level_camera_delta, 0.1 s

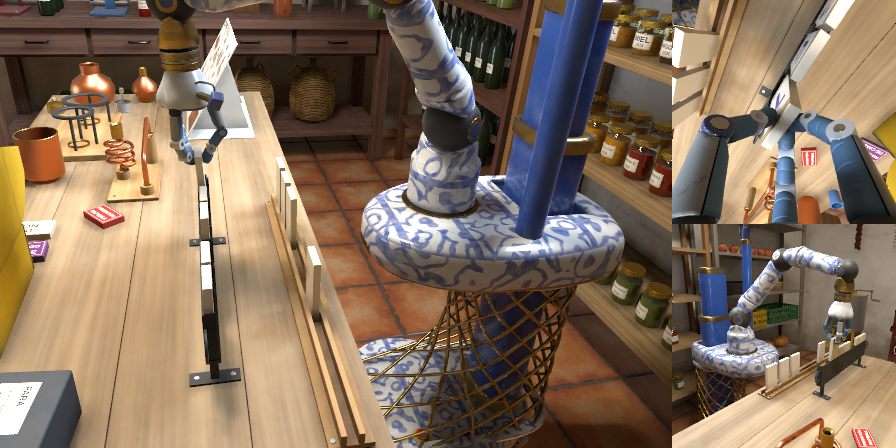R -221 368 883, 6 100 1, -97 6 -23, 7, tips 0 -16 146, 6 7 143, -6 7 143. Base. Camera 577, 2 48 88, 100 -5 0

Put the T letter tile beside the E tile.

R502527501500500500493t500515493i490492493m510492493 B500500500
